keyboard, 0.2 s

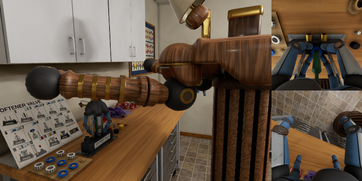R 491 278 1562, 0 100 0, -70 0 -72, 195, tips 0 -110 179, 109 0 179, 0 109 179, -109 0 179. L -224 377 971, 0 100 0, -35 -1 94, 45, tips 0 32 179, 32 0 179, 0 -32 179, -32 0 178. Base. Camera 1411, 0 15 99, 100 3 0

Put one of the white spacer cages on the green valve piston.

L> r25 z5
